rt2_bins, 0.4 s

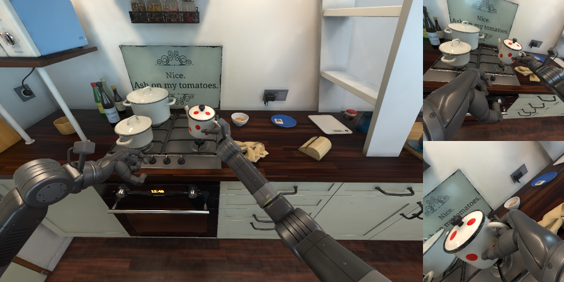R 712 7 148, 67 69 -27, 72 -69 4, 21, tips 14 2 126, 21 42 63, 6 33 89, -12 65 121, -34 78 112. L 411 198 186, 16 -72 -67, -98 -21 0, 26, tips 16 -19 106, 16 -76 107, 6 -43 74, -10 -40 66, -21 -39 59. Base. Head 0 38. Camera 83 5 561, 78 0 -62, 0 -100 0

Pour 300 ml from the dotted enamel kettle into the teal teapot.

0 91 59 137 123 135 107 240 128 128 128 128 128 128 128 128 128 128 128 128 128 128 128 128 127 128 128 128 128 187 128 128 128 128 128 128 128 128 128 128 128 128 128 128 128 128 128 128 128 128
